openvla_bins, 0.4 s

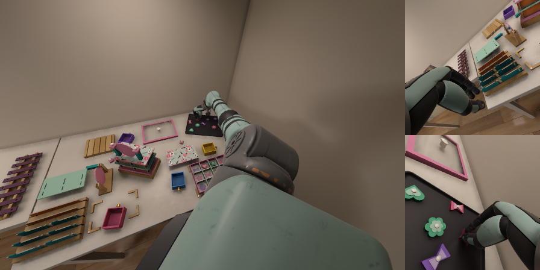R -35 -115 923, -5 66 75, -90 -35 25, 0, tips 13 31 104, 14 46 105, 5 37 57. L -489 334 260, -6 66 75, 59 62 -51, 14, tips 13 -26 105, 17 -52 106, 3 -52 106. Base. Head -59 46. Camera 637, 5 -66 -75

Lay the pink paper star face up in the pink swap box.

129 114 112 128 127 129 0 128 126 129 128 131 129 128 128 127 128 128 128 128 128 128 45 128 128 128 128 128 128 128 128 128 128 128 128 128 128
